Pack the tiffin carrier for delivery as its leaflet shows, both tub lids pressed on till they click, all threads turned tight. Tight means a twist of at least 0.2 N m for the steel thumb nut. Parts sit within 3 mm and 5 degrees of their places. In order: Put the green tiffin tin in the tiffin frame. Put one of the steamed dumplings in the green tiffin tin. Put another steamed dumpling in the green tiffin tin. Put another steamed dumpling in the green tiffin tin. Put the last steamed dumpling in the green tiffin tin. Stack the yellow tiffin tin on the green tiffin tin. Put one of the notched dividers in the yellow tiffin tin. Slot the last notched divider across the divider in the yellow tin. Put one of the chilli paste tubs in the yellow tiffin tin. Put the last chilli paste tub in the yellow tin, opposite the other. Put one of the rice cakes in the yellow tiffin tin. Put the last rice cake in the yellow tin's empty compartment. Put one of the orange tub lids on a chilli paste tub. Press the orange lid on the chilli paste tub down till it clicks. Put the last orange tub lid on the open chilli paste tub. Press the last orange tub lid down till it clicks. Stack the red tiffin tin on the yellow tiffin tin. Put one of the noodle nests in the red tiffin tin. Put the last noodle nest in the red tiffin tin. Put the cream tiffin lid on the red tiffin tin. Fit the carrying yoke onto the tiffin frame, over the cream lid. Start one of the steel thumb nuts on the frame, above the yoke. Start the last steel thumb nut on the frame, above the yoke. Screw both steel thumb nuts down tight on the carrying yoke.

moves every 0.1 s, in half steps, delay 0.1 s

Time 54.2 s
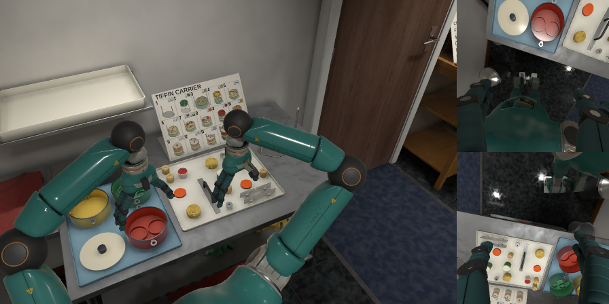C540 R505689430500600501423500437126t500425646i512574647m488574647e572655408 L444678402500600500577500564126t500575645i512426647m488426647e399647349

hold
R500494500e501490492 L500494500e498502506
R501480498e501470479 L501480498e497500514
R501464498502500501500e500450470 L503464497502500501500e499490516
R503452499e497440467 L501452496e504478514
R503446499e495438466 L501446498e509472511
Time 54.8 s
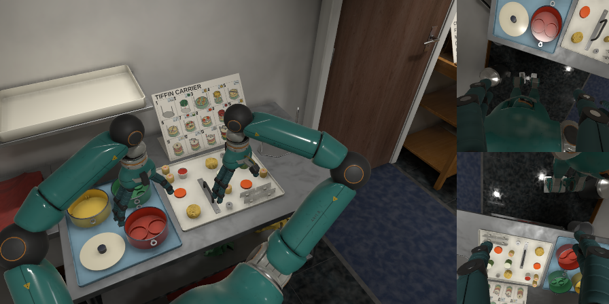C540 R505685430499600502423501437126t500425646i512574647m488574647e572649405 L445673402499600501577500564126t500575645i512426647m488426647e398646351

R501454498e496444475 L500452500e508472507
R500462500e498448480 L500462500e505470504
R500464500e498448480 L500464500e506468502
R500464500e498446482 L499464502e507466498
R499470502e498446487 L499470504e503466497
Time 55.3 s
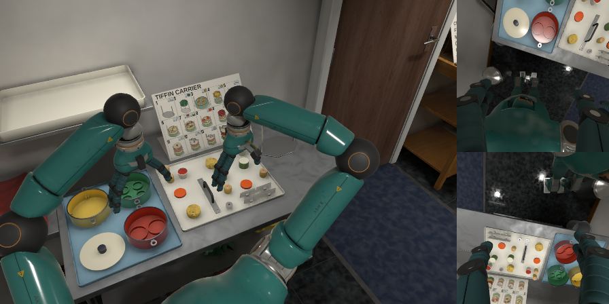C540 R505671430500600502423501437126t500425646i512574647m488574647e570633397 L445659401499600501577500564126t500575645i512426647m488426647e400638353

R497486503498500499500e499458496 L497488503e497476497
R496500505 L497502503498500499500
L497504503
R500500500
hold
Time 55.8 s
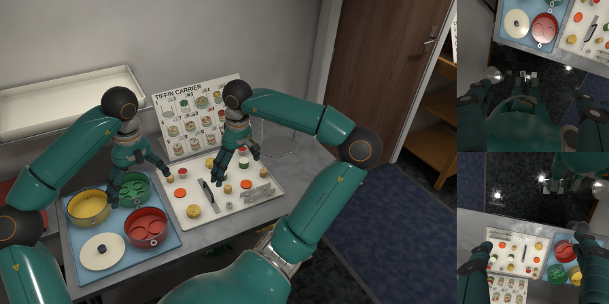C540 R505668431500600501423501437126t500425646i512574647m488574647e569625396 L444657402500600500577500564126t500575645i512426647m488426647e400633353

hold
R501500503
R505506510500494500500
R511518523499486502500e512514515
R519534536501476503500e519524524
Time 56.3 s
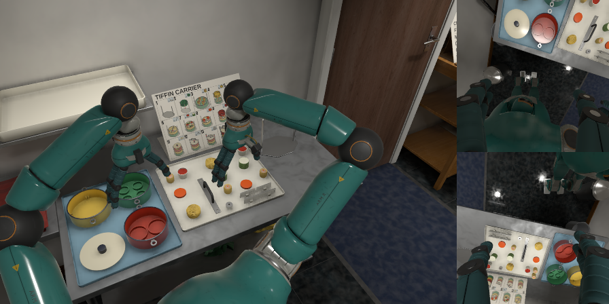C540 R505669432500600501425500434126t500425646i512574647m488574647e570626397 L444657402500600500577500564126t500575645i512426647m488426647e400633352

R524548546501464503500e526534534
R525564555499454502500e527542545
R522578558500446500500e525550551
R517590555502440501500
R509594548502436501500
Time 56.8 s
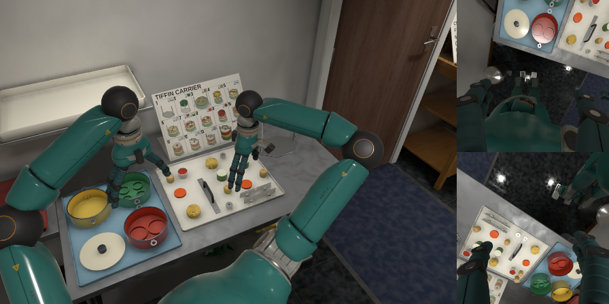C540 R512687446498600500458499409126t500425646i512574647m488574647e577636408 L444657402500600500577500564126t500575645i512426647m488426647e400633352

R502596539503432499500e509560554
R495590528501434498500e503560554
R489582520501438498500e496552547
R487568513503448499500e494540536
R487550506503460499500
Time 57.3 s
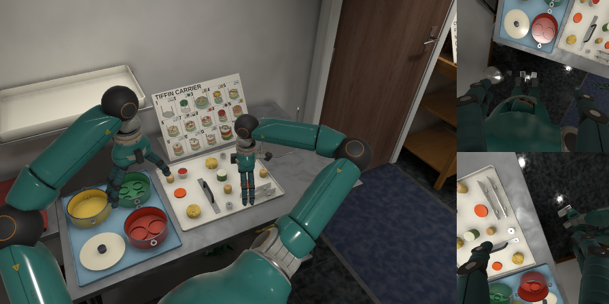C540 R511711455499600499517499402126t500425646i512574647m488574647e579652422 L445657402500600500577500564126t500575645i512426647m488426647e400633352

R490530503502474501500
R496514501500488500500
R498504499 L500500500
hold
hold
hold
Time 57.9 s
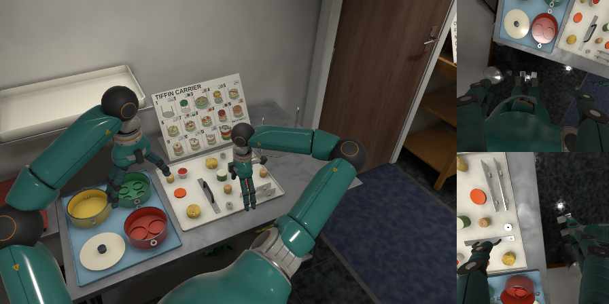C540 R510718456500600500533500406126t500425646i512574647m488574647e578656426 L444657402500600500577500564126t500575645i512426647m488426647e400633352

B501498499
B502496499
B503493498
B504490497
B505487495
B506484495
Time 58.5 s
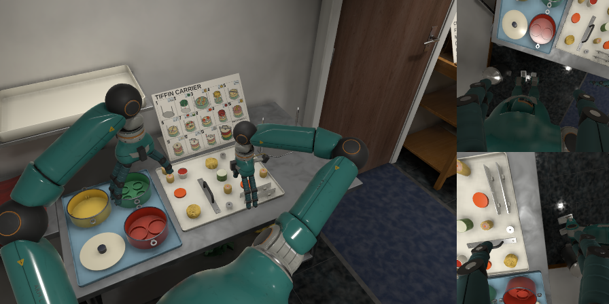C540 R512717458500600500533500405126t500425646i512574647m488574647e580656428 L446657405500600500577500563126t500575645i512426647m488426647e402633356

B507481494
B509479493
B510477492
B510475492
B511472491
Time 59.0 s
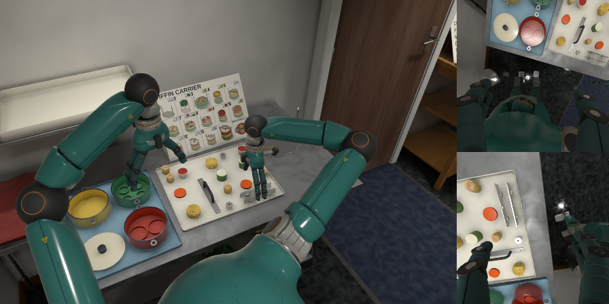C540 R521717468500600500530500405126t500425646i512574647m488574647e588656436 L454657416500600500579500561126t500575645i512426647m488426647e408633368

B512470490
B512469490
B513467490
B514465489
B514464488
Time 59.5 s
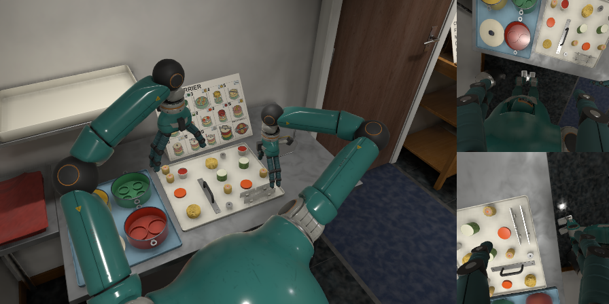C540 R535717482500600500527500404126t500425646i512574647m488574647e601656448 L466657433500600500581500558126t500575645i512426647m488426647e419633387

B514464488
B515462487
B515461487
B515462488
B515462488
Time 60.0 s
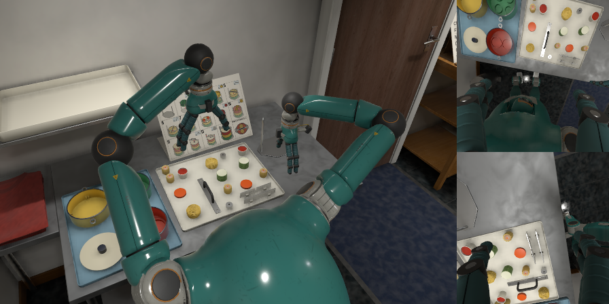C540 R554717500500600500522500402126t500425646i512574647m488574647e619656462 L483657454500600500584500554126t500575645i512426647m488426647e433633410

B516461487
B516461487
B515462487
B514462488
B514463488
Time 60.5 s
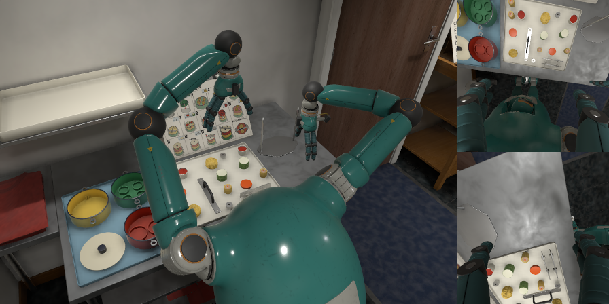C540 R574718517500600500517500401126t500425646i512574647m488574647e637656476 L501657475499600500587500550126t500575645i512426647m488426647e449633433

B514464488
B514466489
B514467490
B513469490
B511471490
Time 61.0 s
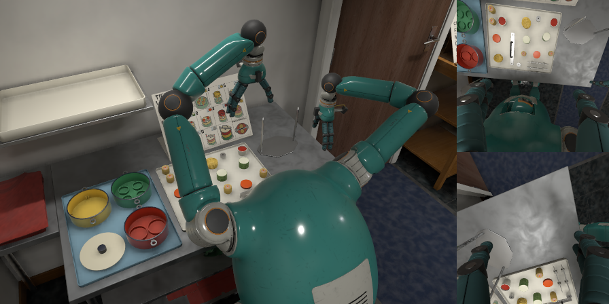C540 R592717530500600500513500401126t500425646i512574647m488574647e654656488 L517657491499600500588500547126t500575645i512426647m488426647e465633453

B510473491
B510474492
B510476492
B509479493
B507482494
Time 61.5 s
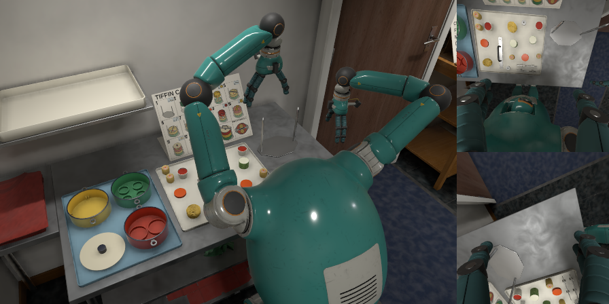C540 R608717542500600500509500400126t500425646i512574647m488574647e667656496 L532657505499600500590500543126t500575645i512426647m488426647e477633468

B506485495
B505488496
B504490497
B503493498
B502496498
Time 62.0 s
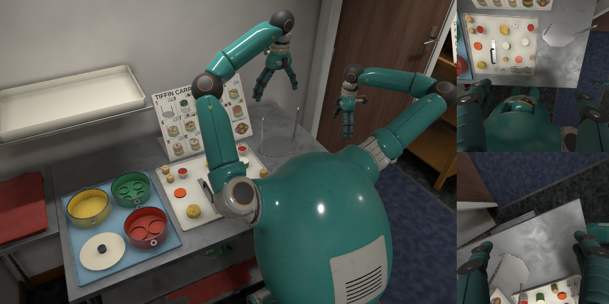C540 R616717547500600500508500400126t500425646i512574647m488574647e675656501 L540657512499600500591500542126t500575645i512426647m488426647e484633476

hold
hold
hold
hold
hold
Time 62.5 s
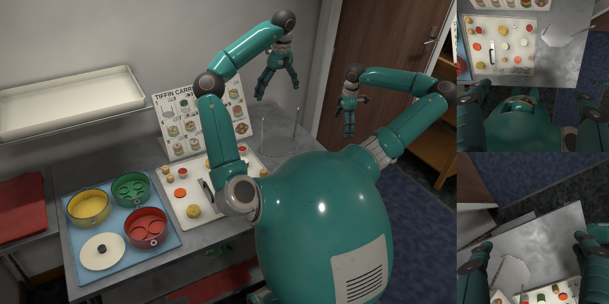C540 R617717548500600500507500400126t500425646i512574647m488574647e676656501 L540657513500600500591500541126t500575645i512426647m488426647e485633477

Lt500502499i500498499m500498499
Lt500510494i500490495m500490495
Lt500519488i500480489m500480489
Lt500523483i500476484m500476484
Lt500518485i500481486m500481486
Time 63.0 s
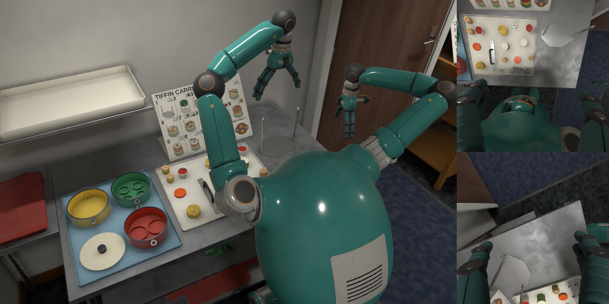C540 R618717548500600500507500400126t500425646i512574647m488574647e676656501 L541657513500600500591500541126t500584640i512417642m488417642e485633477

hold
Lt500504496i500495496m500495496
hold
hold
L482512496501498503500e480498491
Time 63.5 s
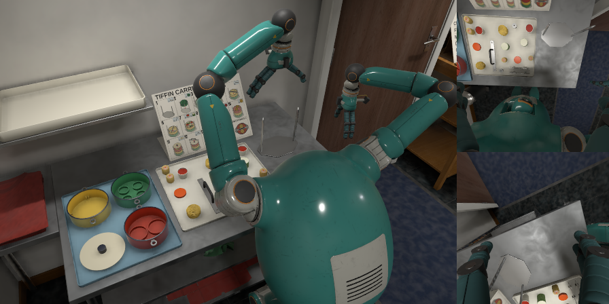C540 R618717548500600500507500400126t500425646i512574647m488574647e676656501 L541657513500600500591500541126t500602626i512398629m488398629e485633477

L456528491501492504500t500499501i500501501m500501501e452492473
L431544487502488505500e429486454
L410556484504486506500e416496450
L401560481504484508500t500498501i500501501m500501501e412514455
L400562483502484507500t500499501i500500499m500500499e415526458
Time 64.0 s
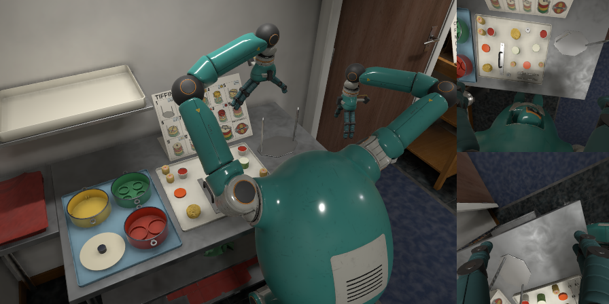C540 R618717548500600500507500400126t500425646i512574647m488574647e676656501 L523668510495600503587503550126t500601627i512399629m488399629e470631469

L402564483504484508500t500498501i500501500m500501500
L403564481504484508500t500496503i500503502m500503502
L403562481504484508500t500500501i500499500m500499500
L402562483506484508500t500501500i500499500m500499500
L402562483506484508500t500501499i500501500m500501500
